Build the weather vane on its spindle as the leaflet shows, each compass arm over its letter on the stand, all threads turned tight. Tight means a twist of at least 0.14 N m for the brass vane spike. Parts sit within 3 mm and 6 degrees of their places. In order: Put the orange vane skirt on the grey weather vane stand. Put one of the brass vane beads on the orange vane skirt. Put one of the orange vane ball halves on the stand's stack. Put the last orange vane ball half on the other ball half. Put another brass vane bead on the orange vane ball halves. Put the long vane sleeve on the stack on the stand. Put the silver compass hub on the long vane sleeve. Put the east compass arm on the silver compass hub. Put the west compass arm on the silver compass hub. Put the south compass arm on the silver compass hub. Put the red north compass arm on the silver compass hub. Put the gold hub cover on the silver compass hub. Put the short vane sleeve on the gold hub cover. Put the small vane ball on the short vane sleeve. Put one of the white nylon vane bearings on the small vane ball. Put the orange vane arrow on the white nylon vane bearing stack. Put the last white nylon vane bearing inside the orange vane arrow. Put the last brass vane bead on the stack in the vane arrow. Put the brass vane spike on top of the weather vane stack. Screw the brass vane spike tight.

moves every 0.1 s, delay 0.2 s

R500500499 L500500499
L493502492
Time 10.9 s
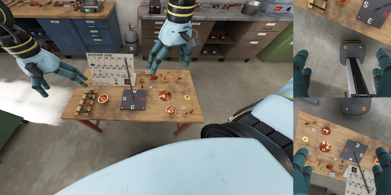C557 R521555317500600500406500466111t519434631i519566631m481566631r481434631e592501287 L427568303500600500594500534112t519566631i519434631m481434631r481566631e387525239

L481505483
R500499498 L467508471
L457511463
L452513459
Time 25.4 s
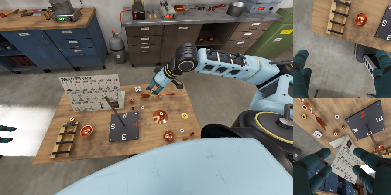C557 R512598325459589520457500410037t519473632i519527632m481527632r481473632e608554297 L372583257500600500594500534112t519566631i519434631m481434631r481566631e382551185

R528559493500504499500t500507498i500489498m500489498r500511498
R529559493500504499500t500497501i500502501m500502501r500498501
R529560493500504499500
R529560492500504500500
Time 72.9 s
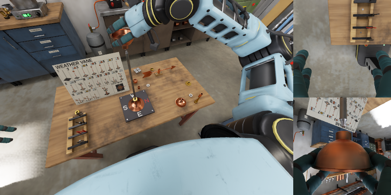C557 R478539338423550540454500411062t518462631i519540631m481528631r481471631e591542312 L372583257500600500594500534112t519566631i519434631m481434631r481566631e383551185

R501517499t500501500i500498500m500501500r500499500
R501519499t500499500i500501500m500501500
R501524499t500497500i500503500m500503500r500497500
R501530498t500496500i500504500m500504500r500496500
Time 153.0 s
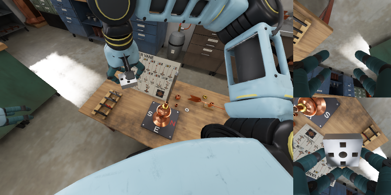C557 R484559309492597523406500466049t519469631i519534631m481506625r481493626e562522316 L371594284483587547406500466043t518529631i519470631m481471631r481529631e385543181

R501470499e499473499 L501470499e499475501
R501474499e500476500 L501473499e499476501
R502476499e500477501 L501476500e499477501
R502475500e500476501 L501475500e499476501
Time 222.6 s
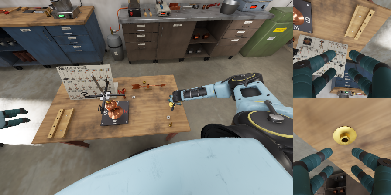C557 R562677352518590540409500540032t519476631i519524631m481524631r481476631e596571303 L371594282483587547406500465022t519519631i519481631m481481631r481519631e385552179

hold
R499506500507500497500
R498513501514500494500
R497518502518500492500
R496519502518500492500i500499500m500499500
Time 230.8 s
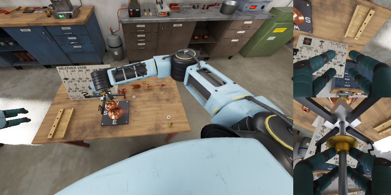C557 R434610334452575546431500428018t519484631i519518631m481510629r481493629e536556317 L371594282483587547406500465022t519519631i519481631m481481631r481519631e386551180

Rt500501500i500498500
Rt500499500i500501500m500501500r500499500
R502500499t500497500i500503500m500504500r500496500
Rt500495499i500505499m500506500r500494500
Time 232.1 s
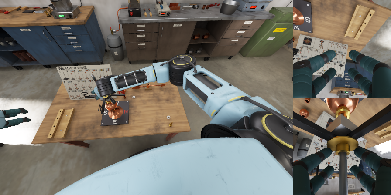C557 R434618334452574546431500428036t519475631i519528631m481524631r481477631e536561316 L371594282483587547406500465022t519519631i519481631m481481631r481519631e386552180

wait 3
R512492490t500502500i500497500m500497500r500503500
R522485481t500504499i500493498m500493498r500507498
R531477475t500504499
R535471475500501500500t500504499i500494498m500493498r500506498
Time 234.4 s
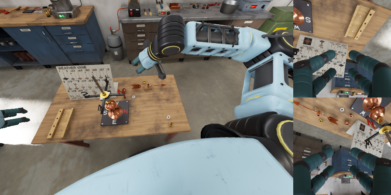C557 R500573337465580549418499443027t519478631i519522631m481522631r481478631e595541309 L371594282483587547406500465022t519519631i519481631m481481631r481519631e385551180

R566500516497507498500
R566501515497507498500
R565504515497507498500
R564509515497507498500
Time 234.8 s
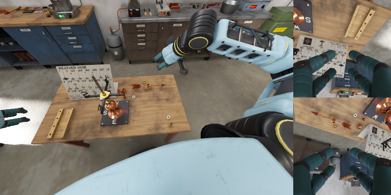C557 R523573343471582549413499450027t519478631i519522631m481522631r481478631e611544294 L371594282483587547406500465022t519519631i519481631m481481631r481519631e385551180

R562517515497507498500
R559524514498507498500
R555533512498507498500
R550538511498506498500
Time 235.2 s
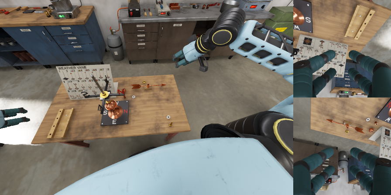C557 R546576349476585548410499457027t519478631i519522631m481522631r481478631e620546279 L371594282483587547406500465022t519519631i519481631m481481631r481519631e385551180

R540536508498505499500
R530529506
R518517503500502499500
R508508500500501499500
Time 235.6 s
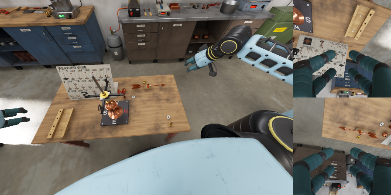C557 R564589354481586547407499464027t519478631i519522631m481522631r481478631e623546269 L371594282483587547406500465022t519519631i519481631m481481631r481519631e385551180

hold
hold
hold
hold
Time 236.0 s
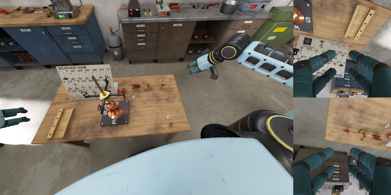C557 R568594355482587547406500465027t519478631i519522631m481522631r481478631e623546267 L371594282483587547406500465022t519519631i519481631m481481631r481519631e385551180

hold
R499499499
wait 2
R500500498
hold
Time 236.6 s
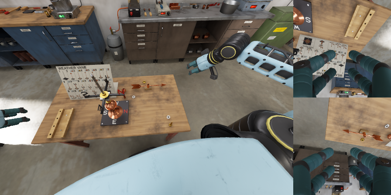C557 R568593355483587547406500466027t519478631i519522631m481522631r481478631e623546267 L371594282483587547406500465022t519519631i519481631m481481631r481519631e385551180

hold
B500500501
B503499508
B508496520
B513494535
B518492548
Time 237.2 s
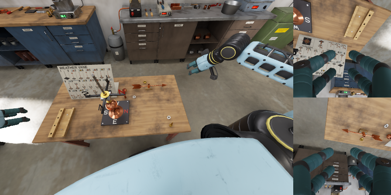C557 R568593355482586547406500466027t519478631i519522631m481522631r481478631e624546267 L371593282483587547406500465022t519519631i519481631m481481631r481519631e384551181

B523491558
B526489566
B527489571
B527489572
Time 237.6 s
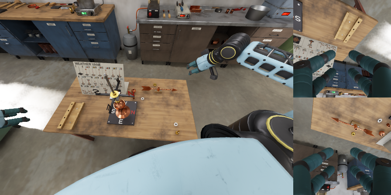C557 R568594355482586547406500466027t519478631i519522631m481522631r481478631e624546263 L371593282483587547406500465022t519519631i519481631m481481631r481519631e383551182

B527489570
B525490565
B522491557
B517493546
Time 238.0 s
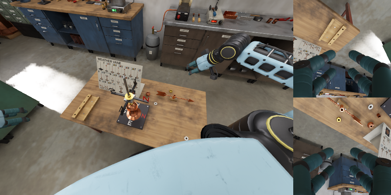C557 R568594354483587547406500466027t519478631i519522631m481522631r481478631e624546263 L371594282483587547406500465022t519519631i519481631m481481631r481519631e384551181

B512495533
B507497519
hold
hold
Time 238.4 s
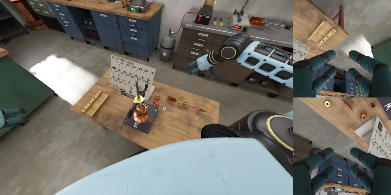C557 R568594354483587547406500466027t519478631i519522631m481522631r481478631e624546265 L371594281483587547406500465022t519519631i519481631m481481631r481519631e385551179

hold
hold
hold
R493513499500497500500
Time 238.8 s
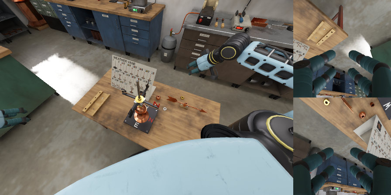C557 R568593354483586547406500466027t519478631i519522631m481522631r481478631e623546267 L371593282483587547406500465022t519519631i519481631m481481631r481519631e385552180

R486527498500494500500
R479542497499491499500
R475549497499489499500
R474553497499488499500
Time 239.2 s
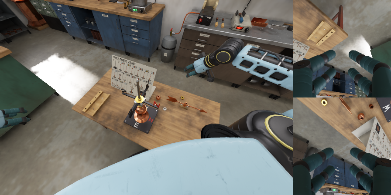C557 R565600354481587546408500461027t519478631i519522631m481522631r481478631e623546269 L371594282483587547406500465022t519519631i519481631m481481631r481519631e385551180

R473554496499487500500
R472555496499487500500
R472555496499487500500
R472555496499487499500
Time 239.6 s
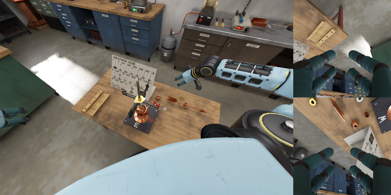C557 R555619353475588541415500448027t519478631i519522631m481522631r481478631e621548277 L371594282483587547406500465022t519519631i519481631m481481631r481519631e385551180

R472554496499488499500
R473555496499488499500
R473555496500488499500e474522531
R473555496500487499500e472521530
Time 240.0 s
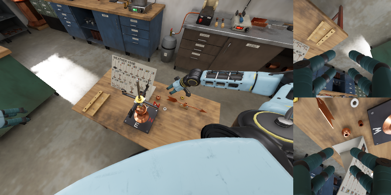C557 R545639352470589535424500435027t519478631i519522631m481522631r481478631e615554288 L371594282483587547406500465022t519519631i519481631m481481631r481519631e385551180

R472554496500487499500e469524528
R472553497499487499500
R474552497499488499500
R478544497500490499500
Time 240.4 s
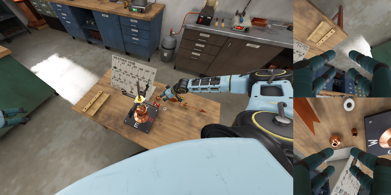C557 R535659351466589529435500424027t519478631i519522631m481522631r481478631e605562299 L371593282483587547406500465022t519519631i519481631m481481631r481519631e385551180

R483534497500493499500
R490519498501496500500
R496508499501498500500
hold
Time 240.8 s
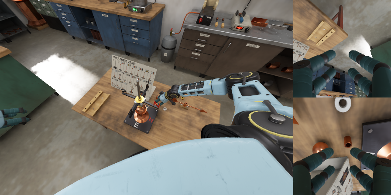C557 R527674350464590524444500417027t519478631i519522631m481522631r481478631e594571305 L371593282483587547406500465022t519519631i519481631m481481631r481519631e385551179

hold
hold
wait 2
R496506500504500507500
R491513499509500513500
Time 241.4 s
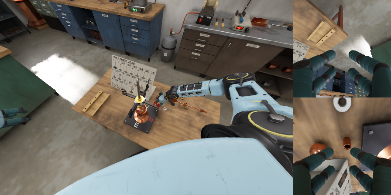C557 R527675350463590524445500416027t519478631i519522631m481522631r481478631e592572305 L371593282483587547406500465022t519519631i519481631m481481631r481519631e385551180

R488518499511500517500
R489519498511500517500t500501500i500498500m500498500r500502500
R493518499508500512500t500505499i500493498m500493498r500507498
R497516499505500507500t500501500i500499500m500499500r500501500
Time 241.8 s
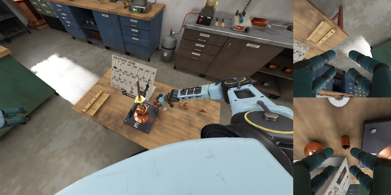C557 R524679350453583531445500416027t519478631i519522631m481522631r481478631e592577303 L371593282483587547406500465022t519519631i519481631m481481631r481519631e385551180

R498510500
hold
R500501500
Rt500505500i500495500m500495500r500505500
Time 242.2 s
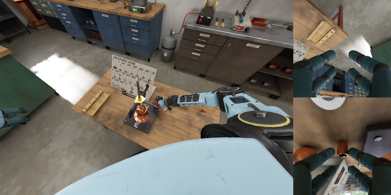C557 R521684350444575536445500416022t519480631i519519631m481519631r481481631e590585298 L371593282483587547406500465022t519519631i519481631m481481631r481519631e385551180

Ri500495500m500495500r500505500
Rt500505500i500495500m500495500r500505500
Rt500505500i500495500m500495500r500505500
Rt500501500i500499500m500495500r500505500
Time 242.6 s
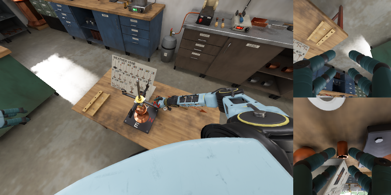C557 R521685350444574536445500416018t519483631i519517631m481517631r481483631e590586298 L371593282483587547406500465022t519519631i519481631m481481631r481519631e385551180

Rm500495500r500505500
Rt500503499i500494498m500497499r500503499
Rt500505498i500491497m500496498r500504498
hold
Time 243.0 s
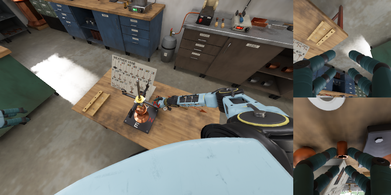C557 R521685350444574536445500416016t519484631i519516632m481512631r481488631e590586298 L371593282483587547406500465022t519519631i519481631m481481631r481519631e385551180

Rt500506498m500496498r500504498
Ri500492497
hold
Rm500499500r500501500
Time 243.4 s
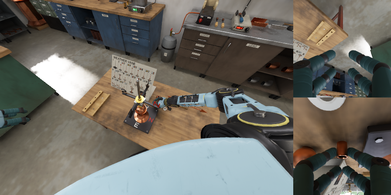C557 R521685350444574536445500416013t519485631i519515631m481508629r481491629e590586298 L371593282483587547406500465022t519519631i519481631m481481631r481519631e385551180

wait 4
R501500500
hold
hold
hold
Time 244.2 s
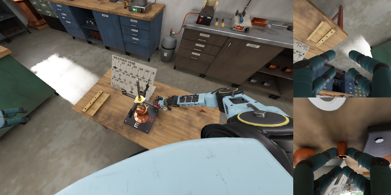C557 R521685351444574536445500416013t519486631i519515631m481507629r481492629e590586298 L371593282483587547406500465022t519519631i519481631m481481631r481519631e385551180

R500487500
R500473499
R499459497500498500500
R498451493500495500500
R496444490500492500500
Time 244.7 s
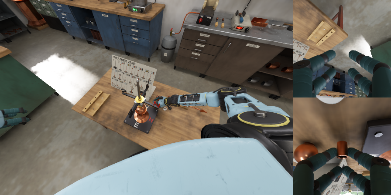C557 R521681351444574537445500416013t519486631i519515631m481507629r481492629e593584298 L371593282483587547406500465022t519519631i519481631m481481631r481519631e385551180

R495441487500490501500
R494439485500490501500
R494438484500490501500
R494438484499489500500
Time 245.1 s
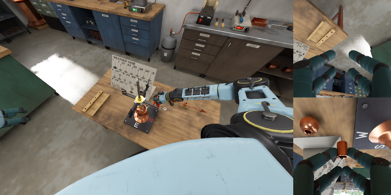C557 R520662348442575533452501412013t519486631i519515631m481507629r481492629e600570300 L371593282483587547406500465022t519519631i519481631m481481631r481519631e385551180

R494438483499489500500
R493437483499489501500
R492437483499489501500
R493437484499488501500
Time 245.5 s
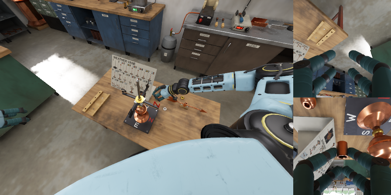C557 R518640343439575526463501407013t519486631i519515631m481507629r481492629e607555298 L371593282483587547406500465022t519519631i519481631m481481631r481519631e385551180

R493437484499488501500
R494437485500489501500
R494437485500489500500
R494436486500489500500
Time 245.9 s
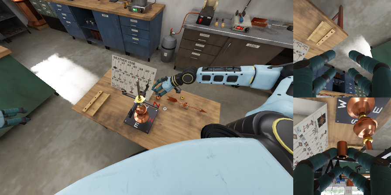C557 R516617338436575517475500403013t519486631i519515631m481507629r481492629e613549292 L371593282483587547406500465022t519519631i519481631m481481631r481519631e385551180

R494436485499489501500
R493437485499489501500
R490438485499489501500
R481442485500488500500
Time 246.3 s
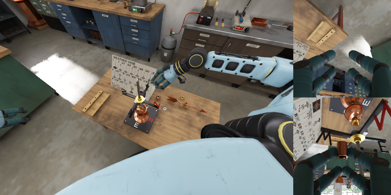C557 R514595333434575509487501401013t519486631i519515631m481507629r481492629e615547288 L371593282483587547406500465022t519519631i519481631m481481631r481519631e385551180

R470449485500488500500
R457464486500489501500e470478534
R448479488499490501500e464478537
R453491491500492501500e466482531
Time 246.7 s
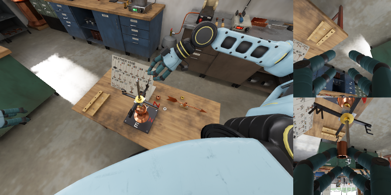C557 R507574327434575500501500400013t519486631i519515631m481507629r481492629e611542293 L371593282483587547406500465022t519519631i519481631m481481631r481519631e385551180

R463498493500495501500
R480500496
R492500497
hold
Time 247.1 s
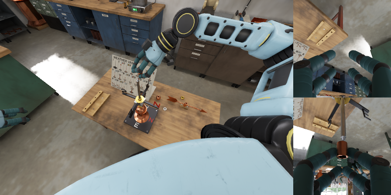C557 R491569324434575492511500401013t519486631i519515631m481507629r481492629e600536304 L371594282483587547406500465022t519519631i519481631m481481631r481519631e385551180

hold
hold
R502502500500500502500
R503505499500500504500
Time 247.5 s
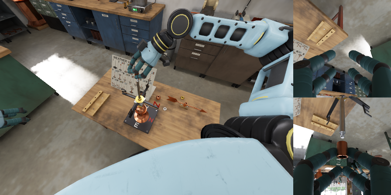C557 R489569323434574492512500401013t519486631i519515631m481507629r481492629e598535306 L371593282483587547406500465022t519519631i519481631m481481631r481519631e385551180

R503509499500500505500
R503512499500500504500
R502514499
R502516499500500500500
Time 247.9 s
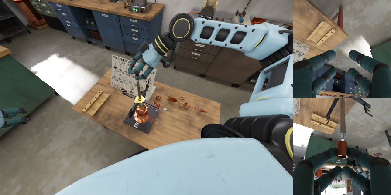C557 R489571323431572492512500401013t519486631i519515631m481507629r481492629e600537304 L371593282483587547406500465022t519519631i519481631m481481631r481519631e385551180

R501521499500500498500
R500527499500500496500
R500534500500500496500
R500541500501500497500e493506506
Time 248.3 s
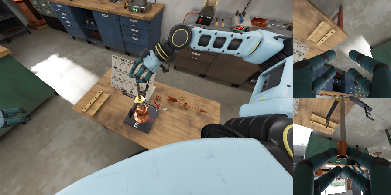C557 R489577323430571492512500401013t519486631i519515631m481507629r481492629e601539304 L371593282483587547406500465022t519519631i519481631m481481631r481519631e385551180

R501550500501500498500e496510505
R502556499e495513505
R502556499t500503500i500490497e493516506
R501549499e494515506
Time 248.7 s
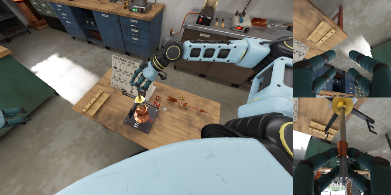C557 R489592323433574492512500401013t519486631i519516631m481507629r481492629e599542306 L371594282483587547406500465022t519519631i519481631m481481631r481519631e385551180

R502535499e495510504
R502522500t500503499i500493498
R502510499t500501499i500498499
Rt500499500i500501500m500501500r500499500
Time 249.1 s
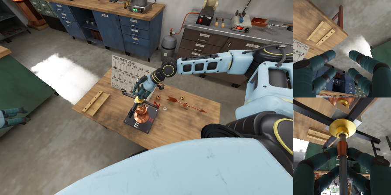C557 R489610323433574492512500401013t519486632i519516632m481507629r481492629e597547308 L371594282483587547406500465022t519519631i519481631m481481631r481519631e385551180

R501500500t500497500i500503500m500504500r500496500
Rt500495500i500505500m500506500r500494500
Rt500492499i500508499m500511501r500489501
Rt500495499i500505499m500511501r500489501
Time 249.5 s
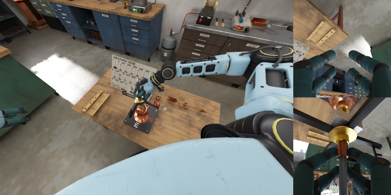C557 R489612323434574492512500401016t519485632i519517632m481508629r481492629e596548308 L371594282483587547406500465022t519519631i519481631m481481631r481519631e385551180

Rt500497500i500502500m500509502r500491502
Ri500499500r500495501
hold
hold
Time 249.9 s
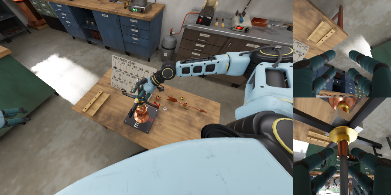C557 R489612323434574492512500401029t519478631i519523631m481519630r481481630e596548308 L371594282483587547406500465022t519519631i519481631m481481631r481519631e385551180

R514493501t500495500i500505500m500507500r500493500
R527487503t500491500i500509500m500510500r500490500
R539481506500502500500
R543480511500504499500
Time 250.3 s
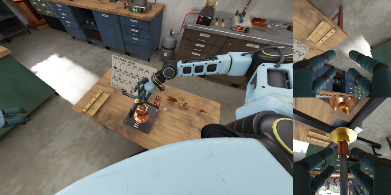C557 R492611324434574492512500401032t519476631i519524631m481524631r481476631e597548308 L371594282483587547406500465022t519519631i519481631m481481631r481519631e385551179

R544480522500509496500
R541484533500515493500
R538496541499520491500
R535512543499522491500
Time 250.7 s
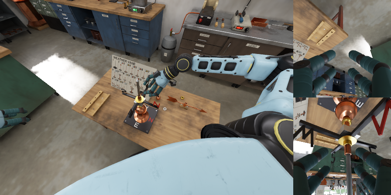C557 R506604330435576497504500400045t519469631i519531631m481531631r481469631e608547298 L371593282483587547406500465022t519519631i519481631m481481631r481519631e385551180

R531528540499521492500
R527540535499519493500e495503507
R523549529499516494500e490503513
R520554525499514494500
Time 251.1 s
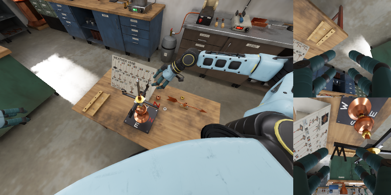C557 R519611346445583513477499403046t519469631i519531631m481531631r481469631e610548296 L371594282483587547406500465022t519519631i519481631m481481631r481519631e385551180

R517557521499511495500
R515559518499510496500
R514560517500509496500
R513561516499509496500
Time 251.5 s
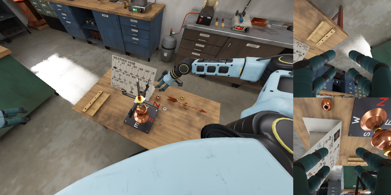C557 R525629354452586518464499407046t519469631i519531631m481531631r481469631e606549299 L371594282483587547406500465022t519519631i519481631m481481631r481519631e385551180

R513560515499509496500
R513560515499509497500e474523516
R513560515500508497500e472526514
R513558515500508497500e471530512
